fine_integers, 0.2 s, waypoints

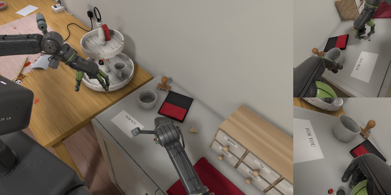R 451 -130 861, -1 6 -100, 86 51 2, 6, tips 18 32 106, 18 63 107, 6 43 74, -10 40 66, -21 39 59. L 416 167 1005, -14 -11 -98, -63 78 0, 96, tips 15 13 123, 24 -106 124, 7 -106 125, -10 -40 66, -21 -39 60. Camera 29 -353 1667, 54 36 -76, 55 -83 0
45086,-13012,86107,-15348,-27027,-695,631,1766,3154,10591,1811,6254,10741,634,4315,7429,-995,4003,6571,-2149,3904,5934,41608,16716,100544,9908,-28038,894,9600,1466,1253,12288,2391,-10562,12435,658,-10628,12544,-973,-4040,6582,-2109,-3944,5970

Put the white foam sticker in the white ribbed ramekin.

44720,-13231,85517,-15346,-27029,-688,589,1769,3145,10593,1809,6250,10742,632,4324,7448,-1005,4012,6488,-2124,3905,5943,41594,16733,100548,9909,-28038,894,9600,1483,1209,12280,2377,-10493,12455,653,-10689,12540,-978,-4027,6500,-2175,-3943,5922
